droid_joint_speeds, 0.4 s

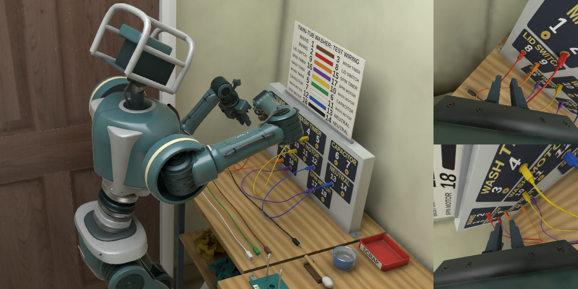R joints 106 8 -109 83 -111 43 -55, 595 96 244, 61 40 -68, -32 -67 -67, 17. L joints 35 10 -4 105 7 -104 27, 571 263 174, 58 5 -81, 33 -93 18, 20. Torso joints 395. Base. Camera -505 -1315 1149, 45 74 -49, 87 -49 5

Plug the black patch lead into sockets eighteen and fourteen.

[0.13, 0.16, -0.06, 0.32, 0.08, 0.46, 0.38, 0.85, -0.10, -0.07, 0.01, 0.24, -0.29, -0.21, 0.37, 0.82, 0.000, 0.000, 0.000, 0.000]
